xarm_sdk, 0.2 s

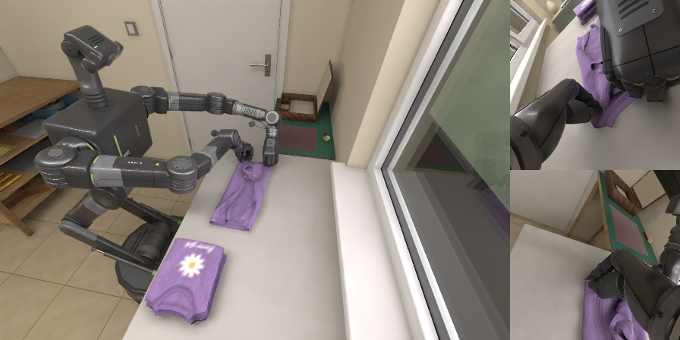R 456 262 17, 0 0 -100, 42 91 0, 0, tips 15 40 124, 22 51 126, 4 49 125, -13 47 121, -28 49 110. L 583 248 17, 0 0 -100, -3 100 0, 0, tips 12 -49 123, 21 -47 124, 3 -48 124, -13 -47 121, -28 -49 110. Base. Camera 666 -626 749, -12 74 -66, 99 16 1
right.set_servo_cartesian([456.2, 261.6, 16.9, -179.8, 0.0, 155.0])
right.set_gripper_position(0)
right.move_thumb(14.6, 39.8, 123.6)
right.move_index(21.7, 51.1, 125.9)
right.move_middle(3.8, 49.0, 125.2)
right.move_ring(-13.0, 46.9, 121.5)
right.move_little(-27.9, 48.9, 109.5)
left.set_servo_cartesian([583.3, 248.4, 16.8, -179.7, 0.1, -178.5])
left.set_gripper_position(0)
left.move_thumb(12.3, -49.2, 122.9)
left.move_index(21.2, -47.0, 124.5)
left.move_middle(2.7, -48.2, 124.5)
left.move_ring(-12.5, -47.3, 121.5)
left.move_little(-27.9, -49.4, 109.6)
base.move(0.0, 0.0, 0.0)

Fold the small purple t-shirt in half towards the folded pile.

right.set_servo_cartesian([456.0, 261.0, 12.8, -179.6, -0.1, 155.0])
right.move_thumb(21.3, 82.2, 97.6)
right.move_index(17.7, 23.5, 110.7)
right.move_middle(5.6, 36.8, 118.6)
right.move_ring(-13.0, 46.7, 121.4)
right.move_little(-27.8, 49.5, 109.5)
left.set_servo_cartesian([584.0, 251.7, 22.4, -178.9, -0.1, -178.4])
left.move_thumb(16.3, -46.7, 119.9)
left.move_index(21.3, -53.5, 123.5)
left.move_middle(3.2, -56.8, 124.5)
left.move_ring(-13.5, -61.5, 122.5)
left.move_little(-28.9, -62.5, 110.1)
